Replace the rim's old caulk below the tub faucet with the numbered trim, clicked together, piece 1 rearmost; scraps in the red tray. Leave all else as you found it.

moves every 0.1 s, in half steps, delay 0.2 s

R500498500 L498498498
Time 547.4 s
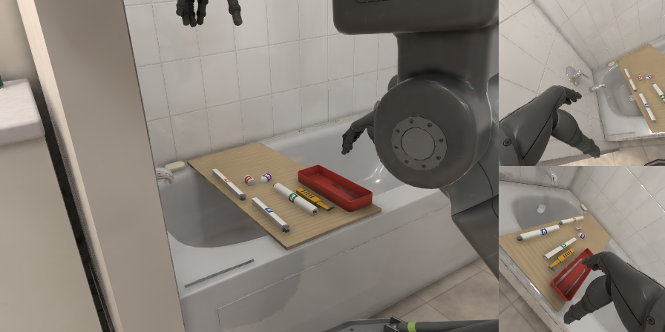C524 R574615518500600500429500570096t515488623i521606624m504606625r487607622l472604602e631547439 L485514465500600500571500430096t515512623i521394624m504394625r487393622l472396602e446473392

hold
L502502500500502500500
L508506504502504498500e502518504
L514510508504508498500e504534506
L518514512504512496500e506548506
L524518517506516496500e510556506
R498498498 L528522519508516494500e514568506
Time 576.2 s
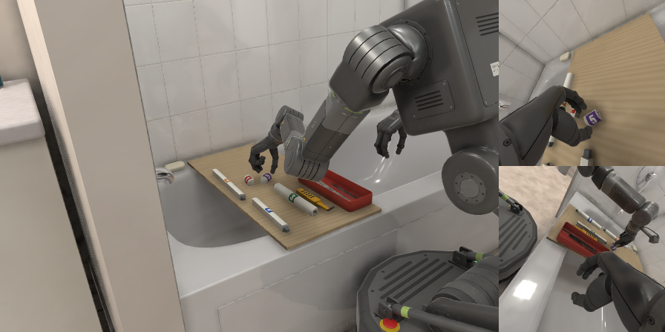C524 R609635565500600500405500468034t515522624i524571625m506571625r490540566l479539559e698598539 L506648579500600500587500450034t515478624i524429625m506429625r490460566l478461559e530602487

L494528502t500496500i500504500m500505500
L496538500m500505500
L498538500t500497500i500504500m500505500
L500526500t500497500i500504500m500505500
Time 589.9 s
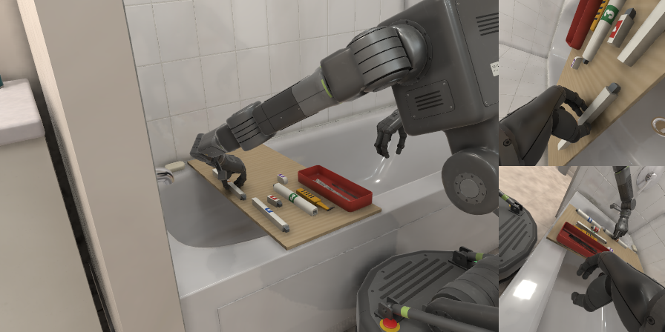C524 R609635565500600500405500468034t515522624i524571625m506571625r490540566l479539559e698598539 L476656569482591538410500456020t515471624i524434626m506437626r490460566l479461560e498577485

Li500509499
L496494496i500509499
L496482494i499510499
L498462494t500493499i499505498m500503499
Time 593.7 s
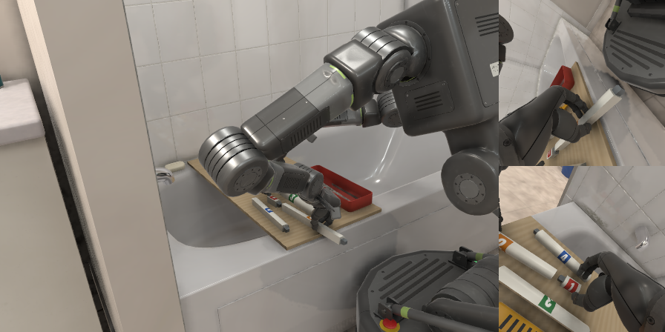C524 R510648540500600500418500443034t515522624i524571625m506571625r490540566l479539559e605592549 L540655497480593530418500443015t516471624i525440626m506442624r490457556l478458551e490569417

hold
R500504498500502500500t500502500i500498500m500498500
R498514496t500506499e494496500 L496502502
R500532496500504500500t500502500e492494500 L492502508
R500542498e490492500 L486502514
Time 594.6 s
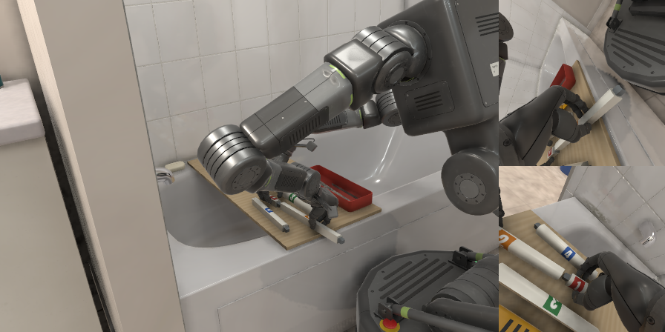C524 R510655539500600500417500445030t515525624i524569625m506569625r490540566l479539559e604591549 L538655499480593530418500443015t516471624i525440626m507442624r490457556l478458551e489569419

R502500500 L492502510
Rm500502501
hold
hold
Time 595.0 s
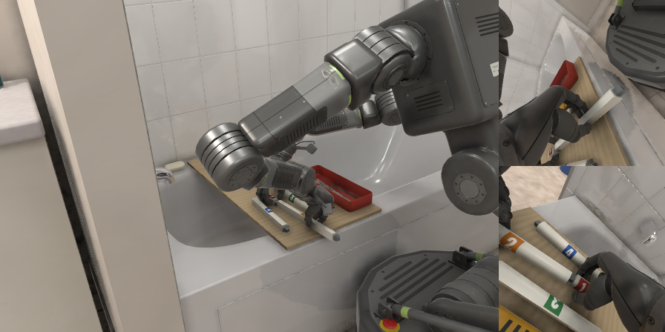C524 R510656539500600500417500445029t515525624i524569625m506568625r490540566l479539559e604591550 L536655502480593530418500443015t516471624i525440626m507442624r490457556l478458551e488569421

Rm500503501 L498502500
L500502498
L500502496
L498502492
L494502488498504500500t502480493i497510496m499505498
L490504484498508500500
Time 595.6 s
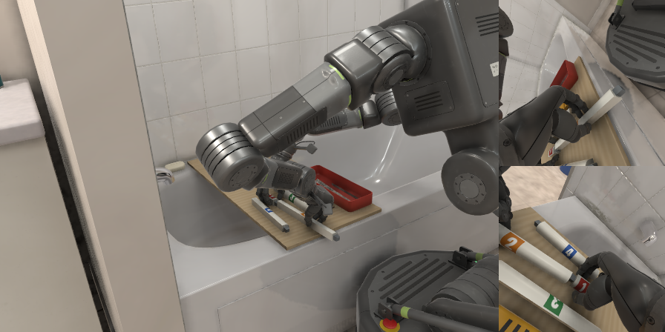C524 R510656540500600500417499445029t515525624i524569625m506568625r490540566l479539559e604591550 L536655502480593530418500443015t516471624i525440626m507442624r490457556l478458551e488569421

Rm500503501 L488502484
L490502484498504502500
Rm499504501
hold
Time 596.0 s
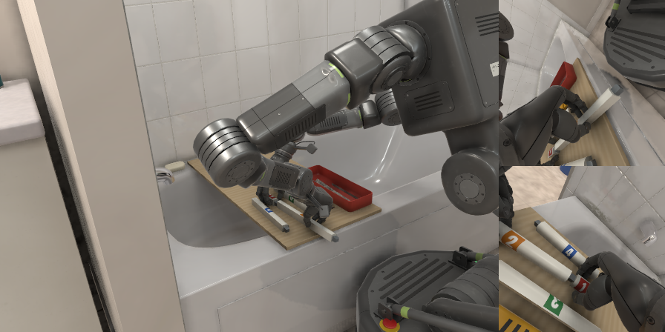C524 R510656540500600500417499445029t515525624i524569625m507569625r490540566l479539559e604591550 L535655501481593531416501446015t515470624i524439626m506440624r490457556l478458551e487566421

L498502496
Rm500503500
hold
L498502498
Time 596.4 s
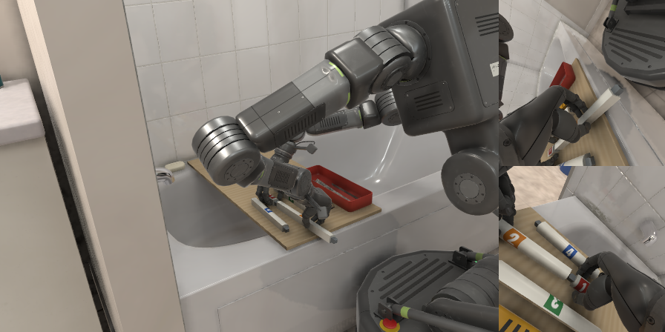C524 R510656540500600500417499445030t515525624i524569625m506570625r490540566l479539559e604591550 L534655500481593531415500447015t515470624i524439626m506440624r490457556l478458551e487566420

L496502502
L492502506
Rm500502501 L488502514
L486502518
L488502516
Rm500501500 L494502510
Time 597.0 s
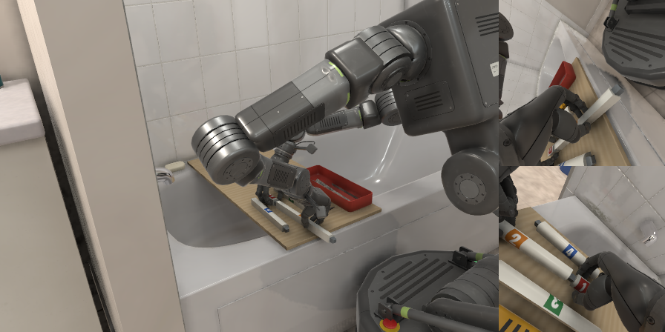C524 R510656540500600500417500445030t515525624i524569625m506570625r490540566l479539559e604591550 L534655500481593530415500447015t515470624i524439626m506440624r490457556l478458551e487565421

hold
hold
L496502502500500500500
hold
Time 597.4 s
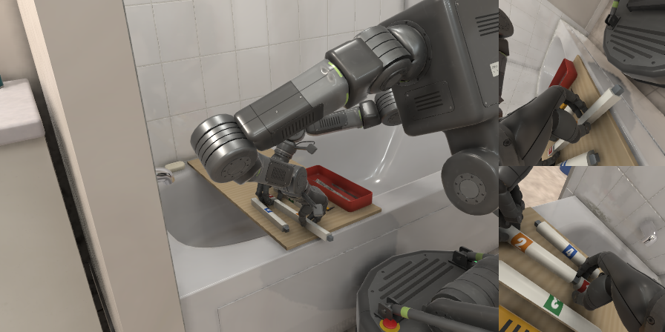C524 R510656539500600500417500445030t515525624i524569625m506570625r490540566l479539559e604591550 L532655502481593530415500447015t515470624i524439626m506441624r490457556l478458551e486565423

Rm501501501
Lt501481494
Rt500498500i500502500m501503501
R500484500m500503500e498490512 L500502498
R500468500t500498500m500503500e499482524 L502502496
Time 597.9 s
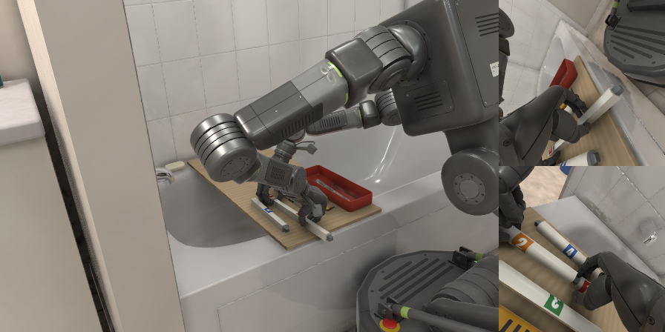C524 R510657539500600500417500445030t515525624i524569625m507570626r490540566l479539559e604591550 L532655503482593531415501447015t515470624i524439626m506441624r490457556l478458551e486565423

R496452508m499500499e499470534 L504502496
R494450514500502500500e493466534 L508502494
R490462520500504500500e485464526 L510502494
R488482522500504500500e482470514 L512502494498498500500
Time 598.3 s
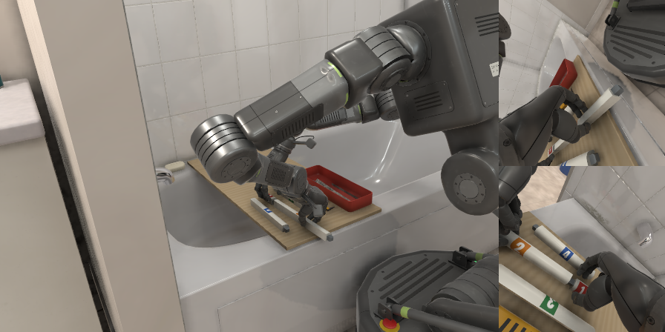C524 R510652540500600500417500445034t515523624i524571625m507573626r490540566l479539559e604588553 L532655502481593531415500447015t514470624i523439626m506441624r490457556l478458551e486565423

R492494518e484480504
R496496508500502500500
hold
hold
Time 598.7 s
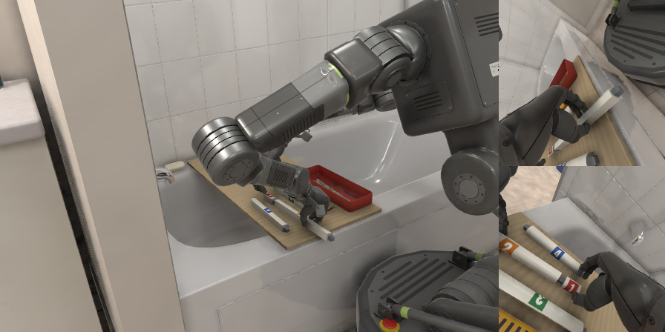C524 R507648544500600500415500447034t515523624i524571625m506572625r490540566l479539559e602583557 L533655502481593531416500446015t514470624i523440626m506441624r490457556l478458551e487566422

L506502496
R502502500
R502508500 L508502494
R502522498e492498494 L510502492
R502536498500502500500e488498490 L510504488498502500500
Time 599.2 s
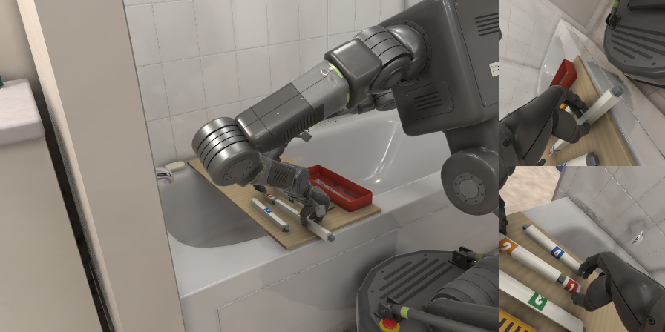C524 R507648544500600500415500447034t515523624i524571625m506572625r490540566l479539559e602582557 L533655502480593531416500446015t514470624i523440626m506441624r490457556l478458551e487566422

R502540500e486498486 L508504488t504481494
R502532500e486500484
R502518500e490500490
R502508500e494500494
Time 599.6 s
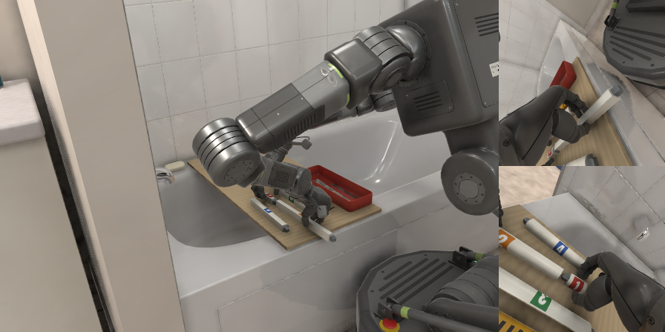C524 R507655544501600500415500448034t515523624i524571625m506572625r490540566l479539559e600582556 L534655501481593531415500447015t514470624i523439626m505441624r490457556l478458551e487567421

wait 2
R502498498
Rt500502500i500498500m500498501
Rt501505499m500499500
Rt501511498i499495499m500496499r500500498l500500498
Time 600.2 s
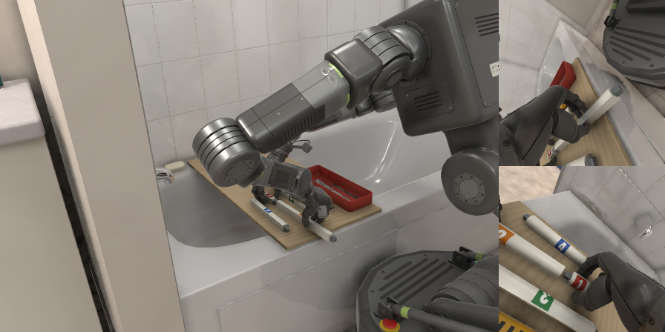C524 R507657544500600500415500448034t515523624i524571625m506571625r490540566l479539559e599582555 L534655501481593531415500447015t514470624i523439626m505441624r490457556l478458551e487567421

Rt500500501i500499500m500499500r499500500l500500501 L500502498
Rt499497501i500501500r500500501l500500501 L496502502
Rl500500501 L492504510
Rt500498500 L488504518
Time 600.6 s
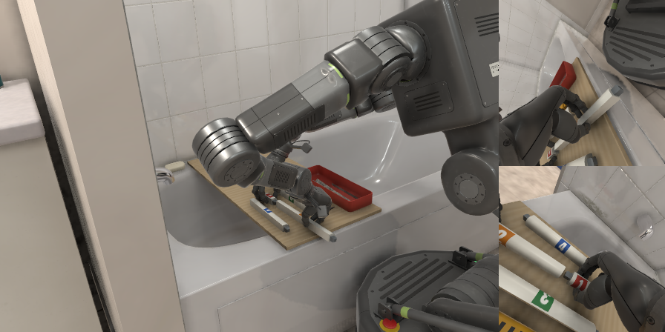C524 R507657544500600500415500448023t516530623i523567625m506568625r490540565l479539559e599582555 L534655501481593531415500447015t514470624i523439626m506441624r490457556l478458551e487567421

L486502522
L486502518
L490502510
hold
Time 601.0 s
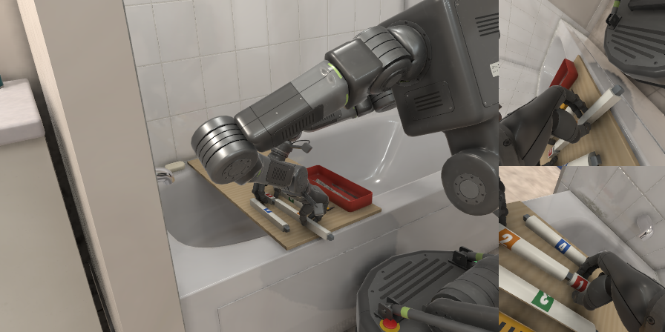C524 R507657544500600500415500448030t515525625i524569625m506569625r490540566l479539560e599582555 L533655504481593530415500447015t515471624i523439626m506441624r490457556l478458551e486566424

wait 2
L500504498
L500504496
L500502492
L496502490500502500500
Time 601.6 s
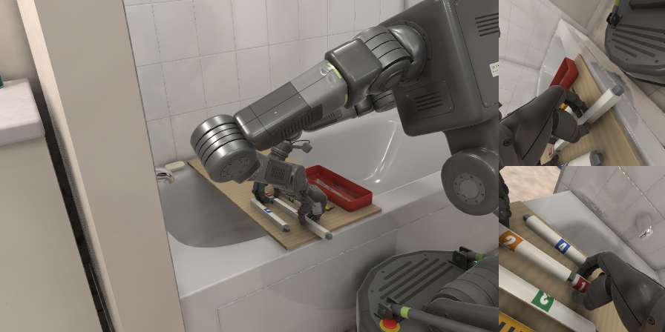C524 R507657544500600500415500448030t515525625i524569625m506569625r490540566l479539560e599582555 L532655504481593530415500447015t515471624i523439626m506441624r490457556l478458551e486566424

L494502486498504500500
L494502484
L496502486498502502500
hold
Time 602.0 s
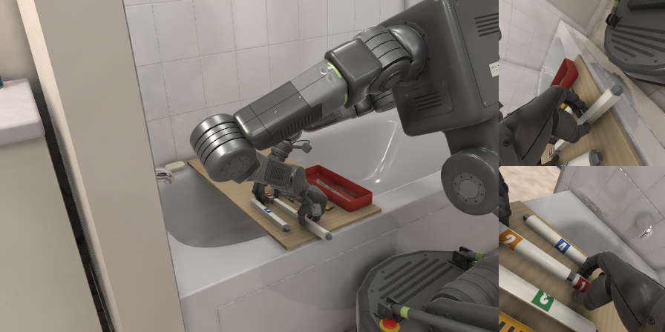C524 R507657544500600500415500448030t515525625i524569625m506569625r490540566l479539560e599582555 L532655504482593531414501448015t515470624i523439626m506441624r490457556l478458551e486565424

hold
hold
L498502500
L496502504
L492502510
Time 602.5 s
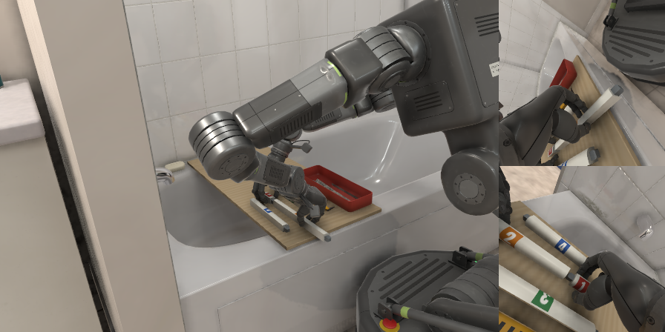C524 R507657544500600500415500448030t515525625i524569625m506569625r490540566l479539560e599582555 L531655502482593532414500449015t515470624i523439626m506441624r490457556l478458551e485564423

L488500516
L488502518
L490502514
L494502508
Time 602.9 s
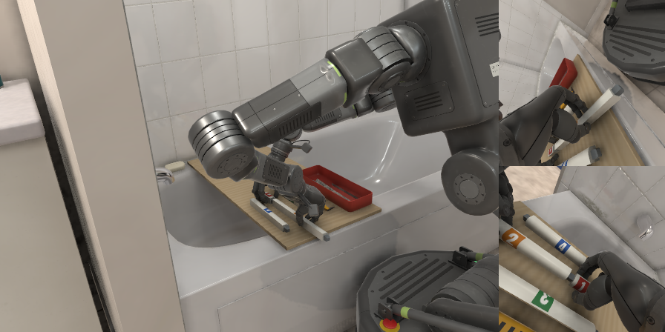C524 R507657544500600500415500448030t515525625i524569625m506569625r490540566l479539560e599582555 L530655504482593531414500449015t515470624i523439626m506441624r490457556l478458551e485564425

Lt501481494i499510497m500505499
hold
hold
L500502498
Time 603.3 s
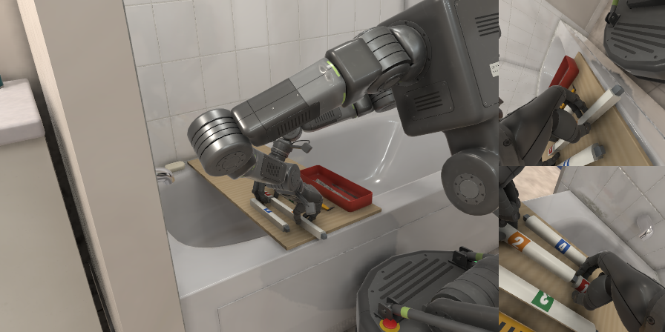C524 R507657544500600500415500448030t515525625i524569625m506569625r490540566l479539560e599582555 L529655505482593531414500449015t515471624i524439626m506441624r490457556l478458551e484564426

L502502496
L502502494
L502502492498502500500
L500500488498504500500
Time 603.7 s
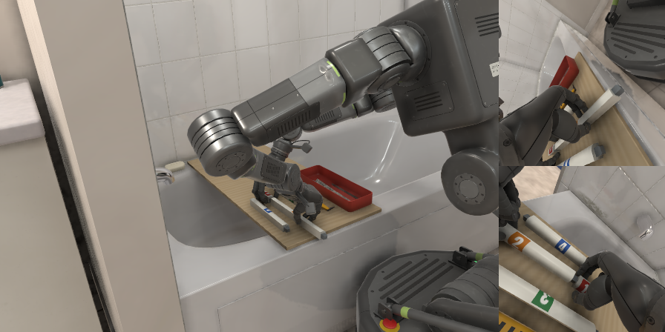C524 R507657544500600500415500448030t515525625i524569625m506569625r490540566l479539560e599582555 L529655505482593531414500449015t515470624i524439626m506441624r490457556l478458551e484564426

L496500486498506500500
L496500484498508500500
L494500488
hold
